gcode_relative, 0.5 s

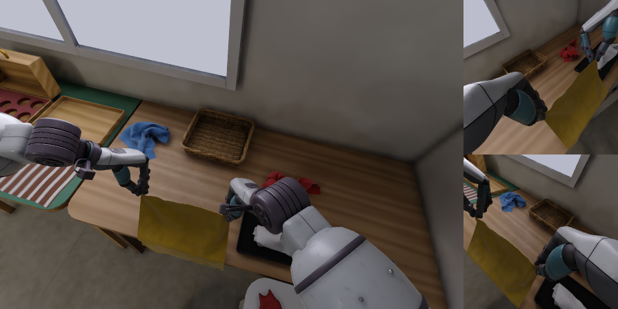R 665 -115 158, -30 12 -95, 85 49 -21, 0, tips 20 51 153, 30 63 155, 6 59 154. L 603 149 161, -21 -24 -95, -97 18 17, 0, tips 19 -51 153, 31 -64 155, 5 -61 153. Base. Camera 441 -191 777, 54 22 -81, 46 -88 7

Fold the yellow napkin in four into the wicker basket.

T1 G91 G1 X40.0 Y9.7 Z-20.6 A0.7 B-2.2 C-0.4 S0.0
T2 G91 G1 X40.5 Y8.5 Z-21.0 A0.4 B-1.9 C-0.2 S0.0
